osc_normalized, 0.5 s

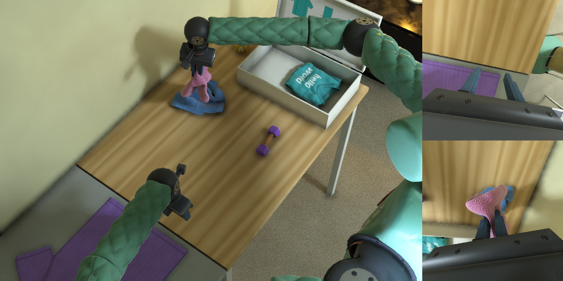R 954 -234 201, 9 1 -100, 88 46 8, 11. L 658 180 152, 0 -18 -98, -100 -7 2, 51. Base. Camera 0 697 1670, 40 -42 -81, -75 -66 -4

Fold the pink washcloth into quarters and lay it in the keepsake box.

[0.098, -0.588, 0.039, 0.049, -0.143, -0.381, 0.89, 0.000, -0.002, 0.000, 0.000, 0.000, 0.000, 0.07, 0.000, 0.000, 0.000]
